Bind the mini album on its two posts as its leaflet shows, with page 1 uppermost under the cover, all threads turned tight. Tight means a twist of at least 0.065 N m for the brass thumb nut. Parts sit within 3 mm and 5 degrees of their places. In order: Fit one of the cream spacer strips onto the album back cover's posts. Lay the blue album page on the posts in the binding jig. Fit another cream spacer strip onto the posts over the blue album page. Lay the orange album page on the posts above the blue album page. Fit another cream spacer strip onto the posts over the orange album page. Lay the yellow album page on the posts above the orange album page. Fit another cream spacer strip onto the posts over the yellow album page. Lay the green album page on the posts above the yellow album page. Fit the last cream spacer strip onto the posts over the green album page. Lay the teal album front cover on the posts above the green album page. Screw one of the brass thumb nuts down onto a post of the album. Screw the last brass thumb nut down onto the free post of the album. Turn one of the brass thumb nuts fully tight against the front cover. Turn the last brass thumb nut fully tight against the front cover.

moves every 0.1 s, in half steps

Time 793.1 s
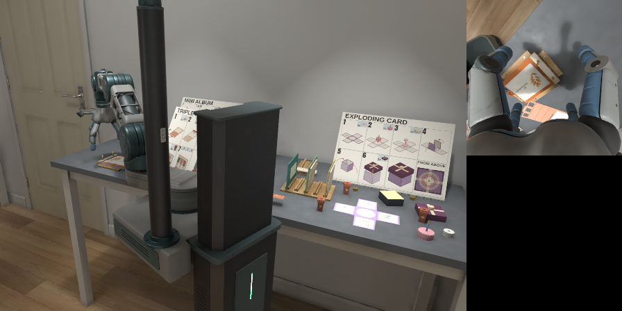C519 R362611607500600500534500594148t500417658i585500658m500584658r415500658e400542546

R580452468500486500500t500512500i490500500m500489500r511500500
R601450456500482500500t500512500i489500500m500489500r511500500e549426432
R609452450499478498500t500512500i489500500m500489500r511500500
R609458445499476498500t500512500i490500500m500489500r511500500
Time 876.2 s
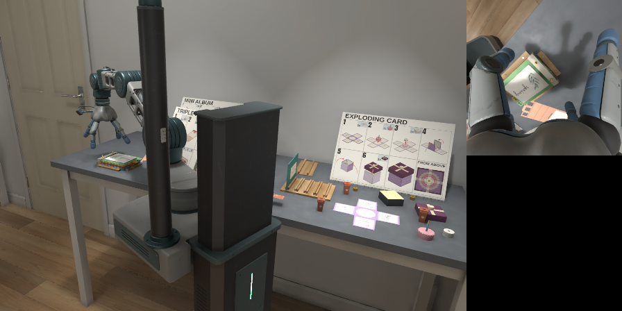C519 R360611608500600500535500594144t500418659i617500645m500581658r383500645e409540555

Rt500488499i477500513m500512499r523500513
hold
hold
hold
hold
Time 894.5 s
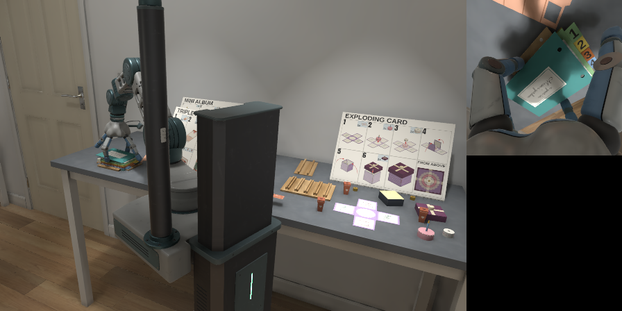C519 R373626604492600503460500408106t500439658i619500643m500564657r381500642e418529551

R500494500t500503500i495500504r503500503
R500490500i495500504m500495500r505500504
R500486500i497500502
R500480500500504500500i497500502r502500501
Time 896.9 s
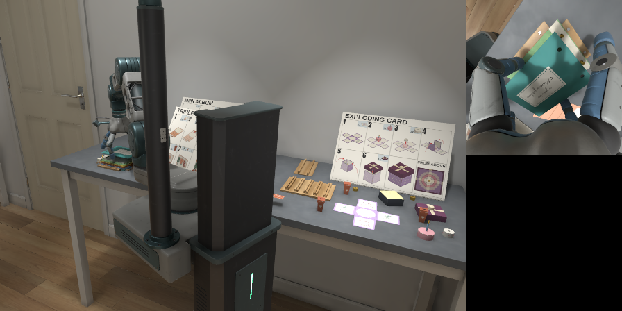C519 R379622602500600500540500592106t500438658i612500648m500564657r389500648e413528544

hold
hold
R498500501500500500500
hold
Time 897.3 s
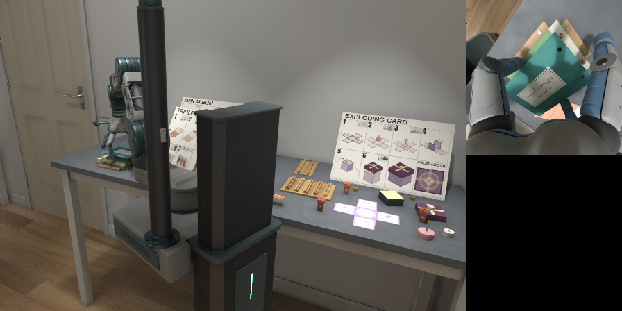C519 R379621602500600500540500591106t500438658i612500648m500564657r389500648e412528544

R500500500
R500500500
R491502500
R479506499
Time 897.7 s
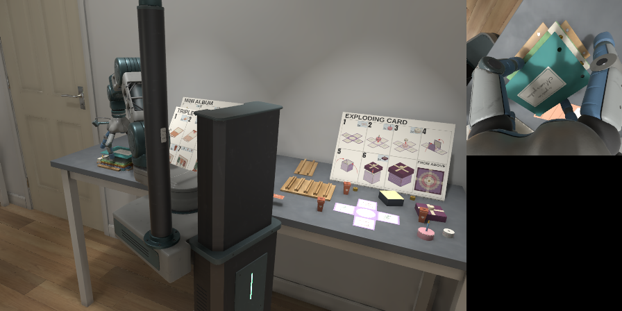C519 R378622602500600500540500591106t500438658i612500648m500564657r389500648e412528544

R477508498500502500500
R479510499
R488508499
R496508500
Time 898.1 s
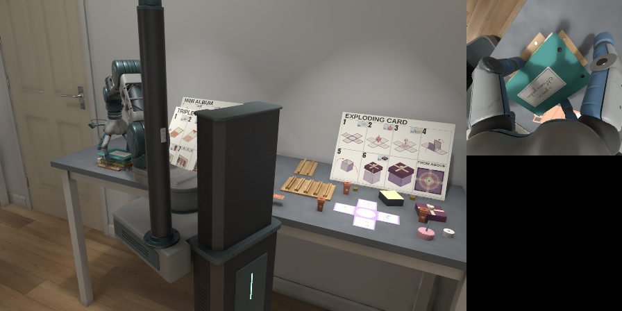C519 R374624601500600500541500591106t500438658i612500648m500564657r389500648e410530545

R500508500
R500508500
R502510499
R502512499
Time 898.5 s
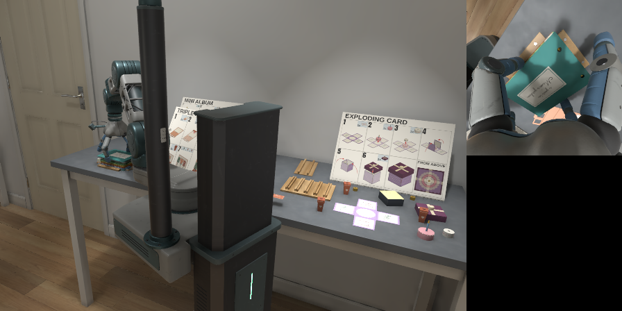C519 R374625601500600500541500591106t500438658i612500648m500564657r389500648e409531545

R500512500
R500510500
hold
hold
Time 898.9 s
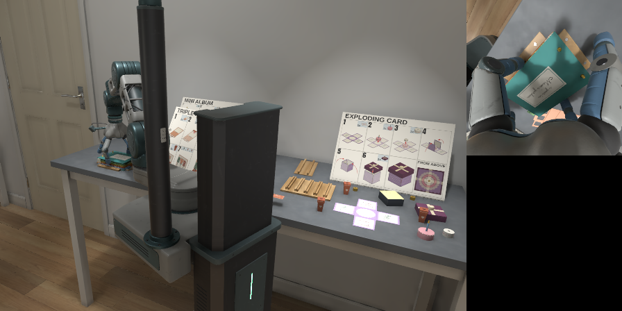C519 R375627601500600500541500591106t500438658i612500648m500564657r389500648e409532546

R500500500
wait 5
Rt500502499m500496500
Rt500501500m500499500
Rt500499500m500501500
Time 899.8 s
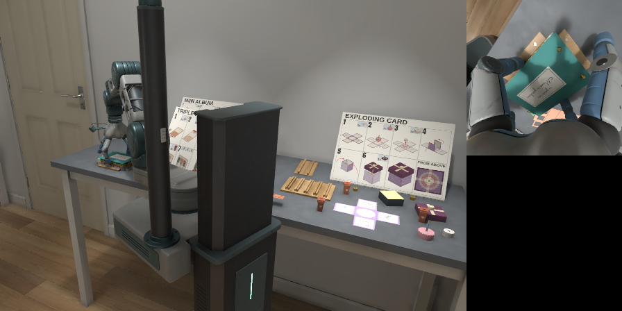C519 R375627601500600500541500591107t500438657i612500648m500564657r389500648e409532546

Rt500497500m500503500
Rt500495500m500505500
Rt500487500i506500496m500512500r494500496
Rt500489500i509500494m500509500r492500494
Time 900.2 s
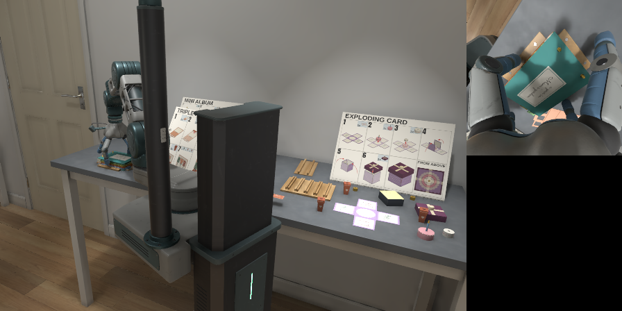C519 R375627601500600500541500591125t500428658i614500646m500572658r386500646e409532546

Ri509500493r492500494
Ri507500494r493500495
hold
R498498501r496500497
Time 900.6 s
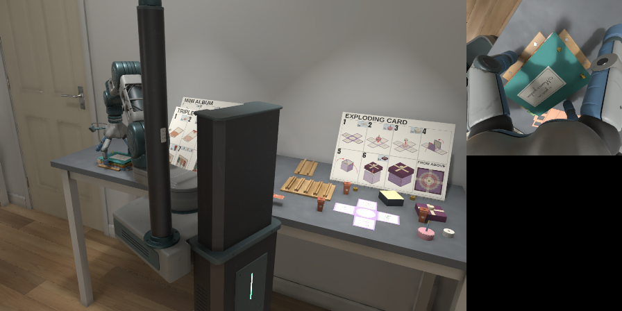C519 R375627601500600500541500591131t500425658i623500639m500575657r378500640e409532546

R498490501
R500478500i501500499
R502456499r499500499
R502440499
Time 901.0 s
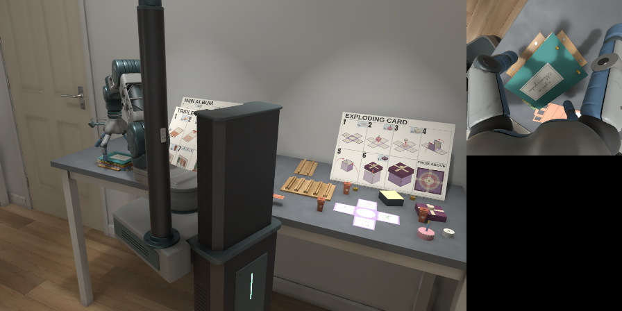C519 R374621601500600500541500591132t500424658i624500639m500575657r377500639e410530545

R500456500
hold
hold
hold
hold
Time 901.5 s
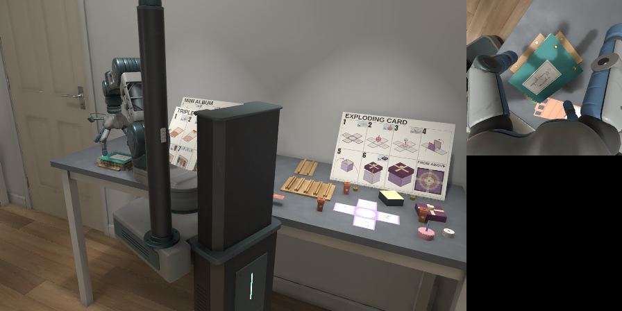C519 R374617601500600500541500591132t500424658i624500638m500575657r376500638e411528544

Rt500499500i499500501m500501500r501500501
R500500500t500495501i492500507m500506501r508500507
Rt500488501i481500514m500512501r519500514
Rt500485500i474500516m500515500r526500516
Rt500488499i477500513m500512499r523500513
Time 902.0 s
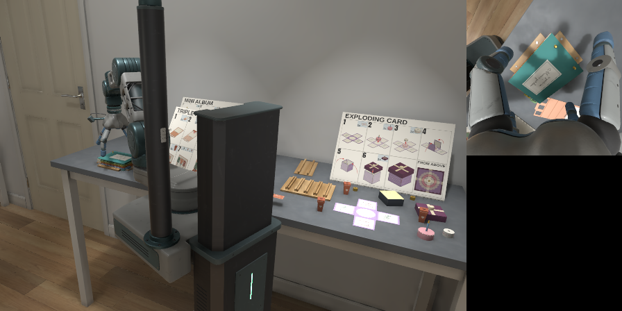C519 R374617601500600500541500591155t500412658i608500651m500586658r392500651e411528544

Rm500507499
hold
hold
Ri499500500r501500500
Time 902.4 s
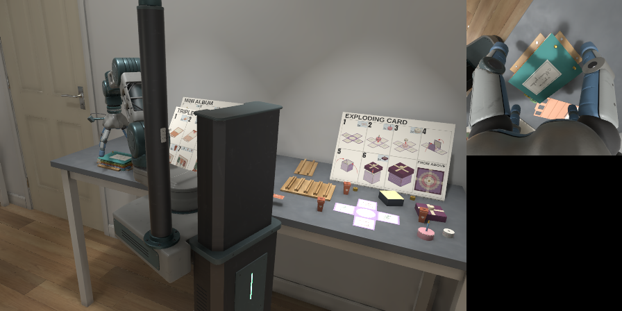C519 R374617601500600500541500591160t500406657i594500658m500593657r406500658e411528544

R506486499t500512500i488500500m500487500r512500500
R515464499i488500500r512500500
R536436496502500499500t500511500i489500500m500489500r511500500
R558416496504498498500t500511499i490500499m500489499r510500499
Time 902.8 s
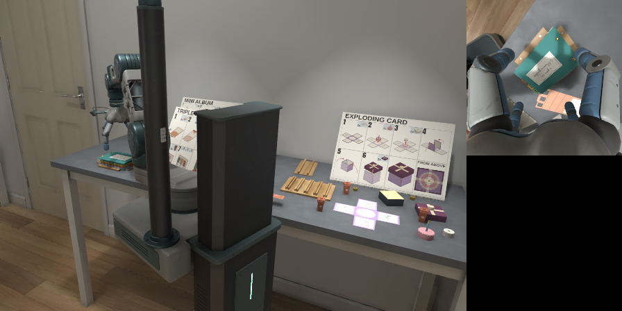C519 R380608601500600501541499591141t500420658i581500658m500580658r419500658e414525541

R575404495505498497500t500511500i490500500m500489500r510500500
R586404494506500495500t500511500i489500500m500489500r511500500
R590408494508500494500t500512500i489500500m500488500r511500500
R593410495509498491500t500512500i489500500m500488500r511500500
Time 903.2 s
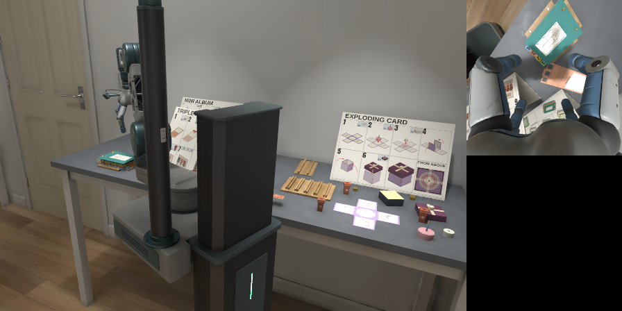C519 R398588600503600507540492591112t500435658i568500658m500566658r432500658e424516531

R598412495513498489500t500512500i489500500m500488500r511500500
R599416494514498489500t500512500i489500500m500488500r511500500
R602422495514500489500t500512500i489500500m500488500r511500500
R605426496514500489500t500512500i489500500m500488500r512500500
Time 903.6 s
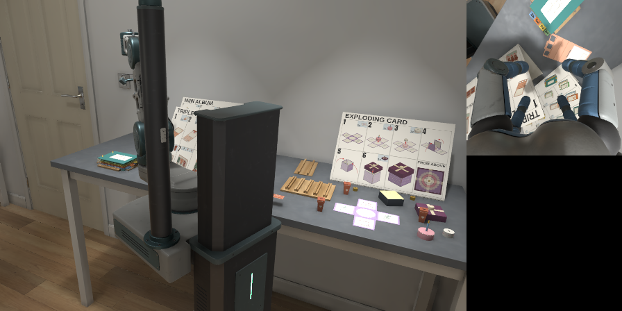C519 R416571599508598516538482591086t500448658i557500658m500554658r443500658e431512523

R607432497516500488500t500512500i488500500m500488500r512500500
R611438495515498486500t500512500i488500500m500488500r512500500
R616444497515498486500t500512500i487500500m500487500r513500500
R618450501514500487500t500511500i487500500m500487500r513500500
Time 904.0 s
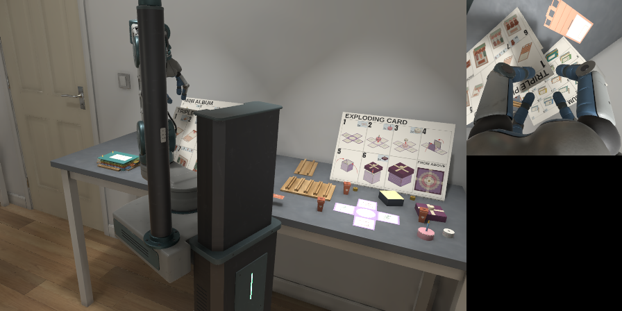C519 R443556598516594530535467588053t500465658i541500658m500537658r460500658e436511519

R623456501514500489500t500506500i487500500m500494500r513500500
R623464503513500489500t500503500i493500500m500494500r506500500
R627472501511498490500i498500499m500498499r502500499
R628480503511498490500t500504499i495500498m500493498r505500498
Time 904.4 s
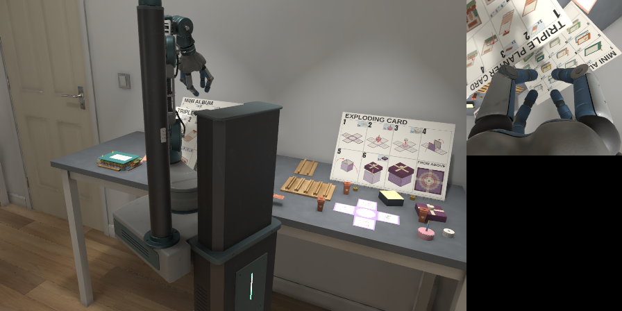C519 R469548599522590538531457585041t500470658i532500658m500531657r468500658e446510513

R629492500510498493500t500501500i497500500m500498500r503500500
R630500498507498497500i498500500
R629510496504498498500
R628518494t500499500
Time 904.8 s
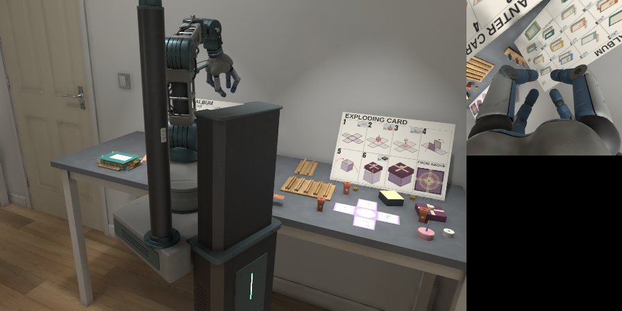C519 R497549598524588541529453583039t500471658i529500657m500529658r471500658e460511507

R625526489500498500500
R624532485498498501500
R622536481495498503500
R621542480493498503500
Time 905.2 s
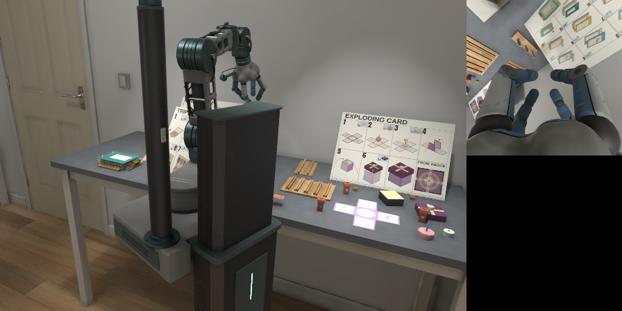C519 R520555595523589540528455585039t500471658i529500657m500529658r471500658e474511505

R618546474491498504500
R617550471489498505500
R615552467487498506500
R614554465486498509500
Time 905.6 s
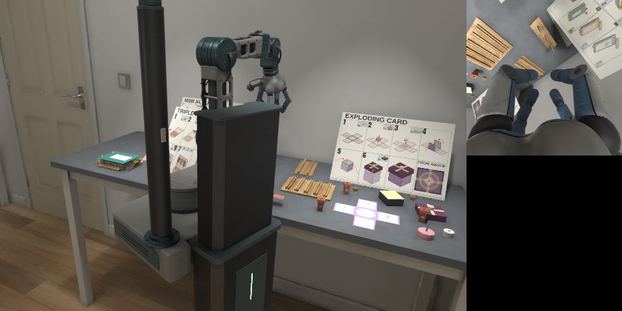C519 R548567587518593531529465589039t500471657i529500657m500529658r471500658e488510510

R611554462485498510500
R609556459484498508500
R608558457484500508500
R607558455484500508500
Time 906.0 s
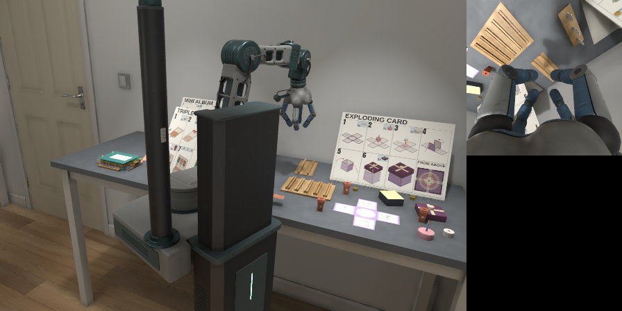C519 R571580578511597520530478593039t500471657i529500657m500529658r471500658e507511517

R605560452484498508500
R604560452484498508500
R601560451486500507500
R601562451487500506500
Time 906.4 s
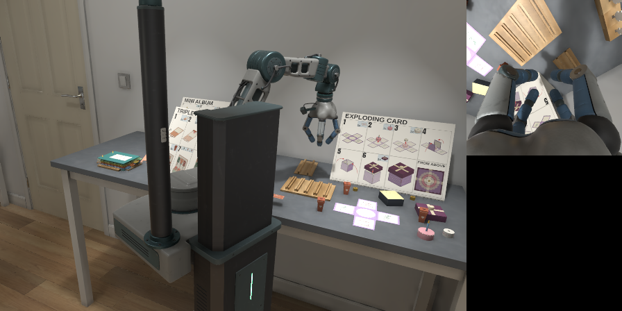C519 R590591568505599510530489595040t500471658i529500657m500529658r471500658e527519522

R602562449489500505500
R601562447488498503500
R599562448490498503500
R594562450494500501500
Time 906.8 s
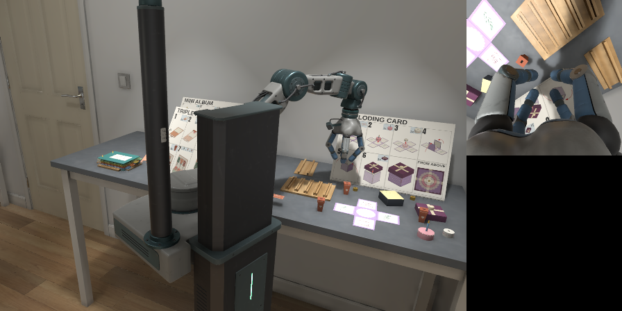C519 R613606555500600501529499596039t500471658i529500657m500529658r471500658e546533523

R580556455497500499500
R560544464
R537526480499500498500
R517510494
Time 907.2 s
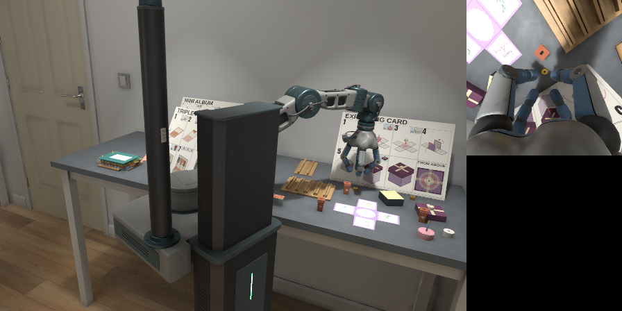C519 R624614548499600500529500596039t500471658i529500657m500529658r471500658e558546521

R504502500
hold
hold
hold
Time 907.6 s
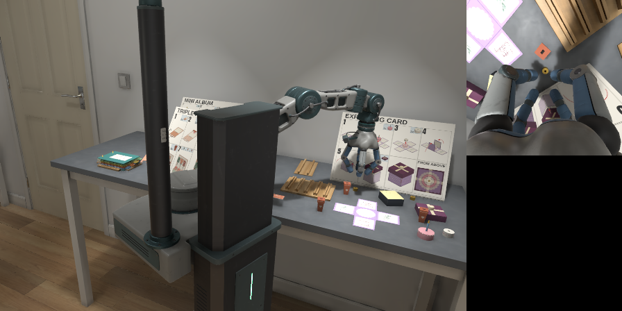C519 R625614548500600500529500596039t500471658i529500657m500529658r471500658e558546521

R499520503t500505500i495500500m500495500r506500500
R499540503
R501550502t500505500m500495500
R501548502t500503499i496500499m500496498r505500498
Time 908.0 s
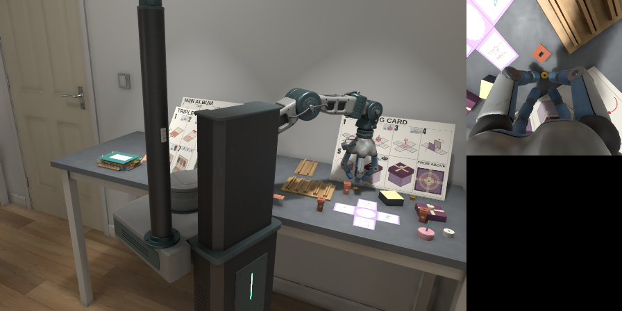C519 R625621549500600500529500596030t500475658i525500657m500525658r476500658e558548522

R500544500t500505498i492500497m500492497r508500497
R498540501t500500501i499500500m500499500r499500500
R498532501t500499501m500502501r497500501
R499524503e506504495
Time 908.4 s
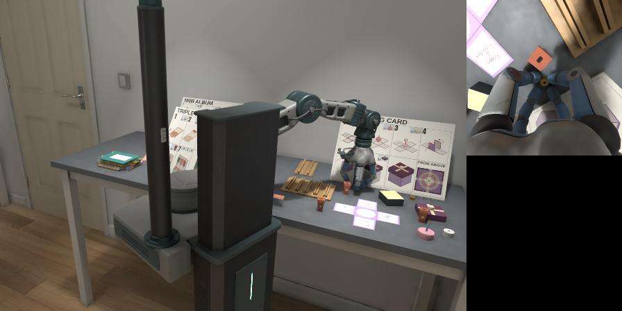C519 R624630549500600500529500596026t500477658i522500657m500522657r477500657e559550522

R501514502m500502501e505502493
R501508497e503502496
R500504500e500502500
hold
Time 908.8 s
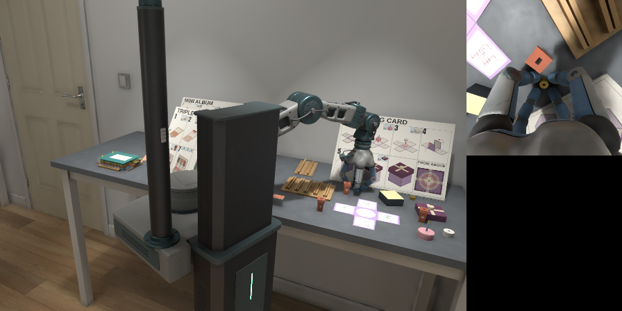C519 R625632549500600500529500596028t500477658i523500657m500524658r476500657e560551522

hold
R499500498t500505500i496500500m500495500r505500500
hold
Rt500505500i496500500m500495500r505500500
Rt500506500i496500500m500495500r505500500
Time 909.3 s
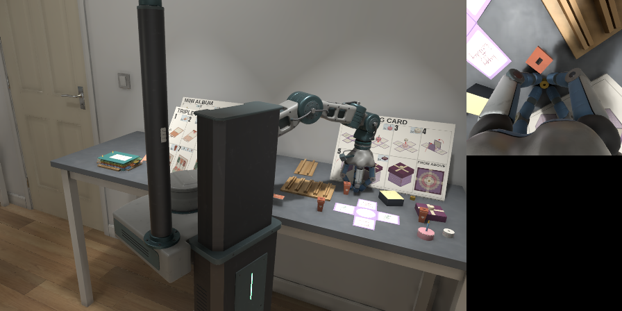C519 R625632549500600500529500596020t500481658i520500657m500520658r480500657e560551522

Rt500505500i496500500m500495500r505500500
Ri496500500m500495500r505500500
Rt500502499i499500500m500498499r501500500
Rt500505497i495500497m500493496r505500497
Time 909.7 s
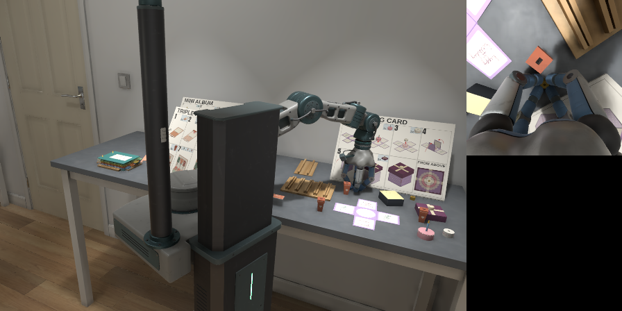C519 R625632549500600500529500596014t500484658i517500658m500517659r484500658e560550522

Rt500507497i493500496m500491495r508500496
Rt500506497r508500496
hold
hold
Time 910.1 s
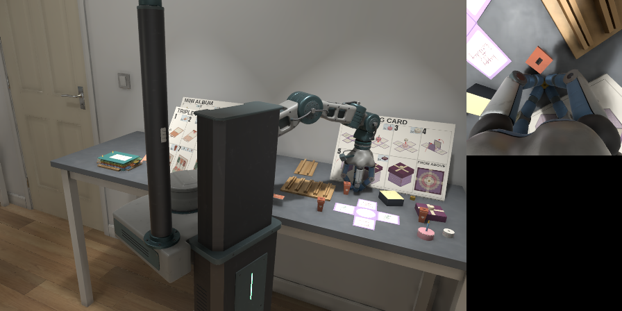C519 R625632549500600500529500596012t500485658i516500657m500517658r485500657e560551522

R500474500
R498442501
R490406503
R477386507
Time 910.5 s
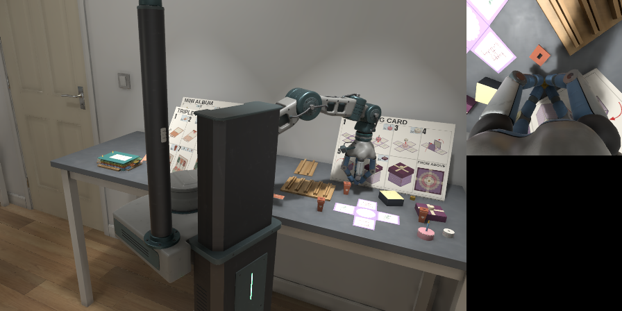C519 R624621549500600500529500596012t500485658i516500657m500517658r485500657e558546521

R446386517
R416398525
R394418533
R383434538
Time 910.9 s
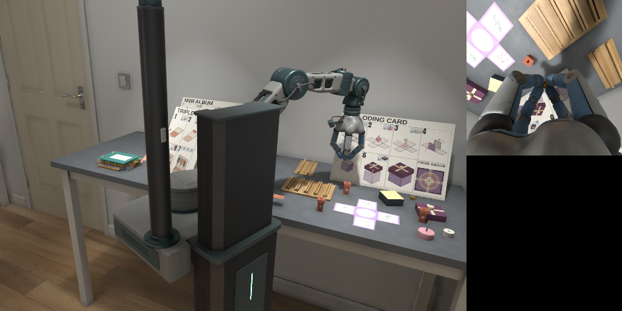C519 R609600554501600500529500596012t500485658i516500657m500517658r485500657e544529522

R374448543
R371458546
R370468547
R370474549499498503500e416466496
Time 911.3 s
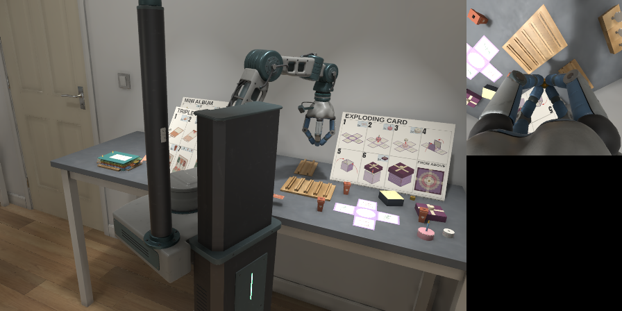C519 R582590564501600500529500596012t500485658i516500657m500517658r485500657e522517523

R370478553499492503500
R371482555501482502500
R368486559501470502500
R371488560499458503500
